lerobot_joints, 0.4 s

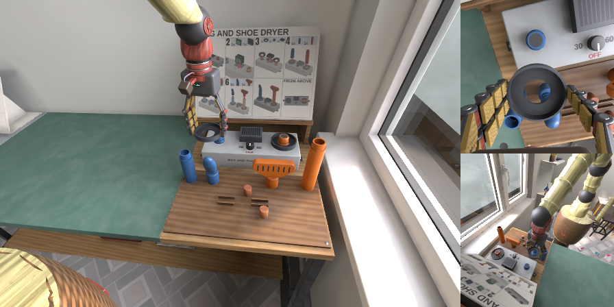R joints 4 23 29 82 -1 46 -11, 646 -51 139, -2 -1 -100, 12 -99 1, 84. Torso joints 271. Base. Camera 182 -359 517, 67 34 -66, 42 -91 -5
{"j1.pos": 4.5, "j2.pos": 23.3, "j3.pos": 29.4, "j4.pos": 81.8, "j5.pos": -0.9, "j6.pos": 46.2, "j7.pos": -11.0, "grip.pos": 64, "t1.pos": 271.2, "forward.pos": 0.0, "left.pos": 0.0, "turn_left.pos": 0.0}

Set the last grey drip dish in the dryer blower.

{"j1.pos": 3.5, "j2.pos": 34.8, "j3.pos": 26.6, "j4.pos": 70.4, "j5.pos": -0.4, "j6.pos": 47.9, "j7.pos": -6.6, "grip.pos": 59, "t1.pos": 271.2, "forward.pos": 0.1, "left.pos": 0.0, "turn_left.pos": 0.0}
